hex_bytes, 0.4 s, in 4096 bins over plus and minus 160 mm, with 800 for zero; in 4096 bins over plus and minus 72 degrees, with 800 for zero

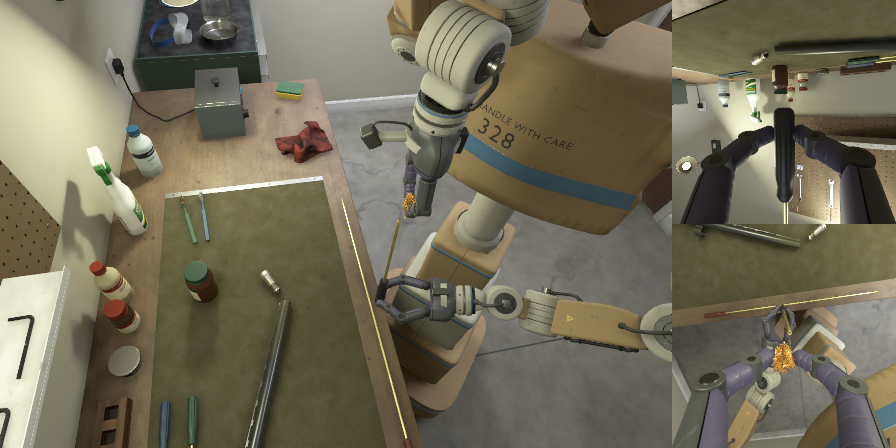R 130 433 358, 0 100 1, -2 -1 100, 16, tips 0 -17 145, 0 16 146. L 135 753 357, -96 25 15, -15 0 -99, 13, tips 0 15 145, 0 -14 146. Camera 918, 4 81 58, 100 -5 0

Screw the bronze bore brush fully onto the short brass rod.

81881E82680C800800FDE8008008008008008008018047FC800800800FF3800800800800800800
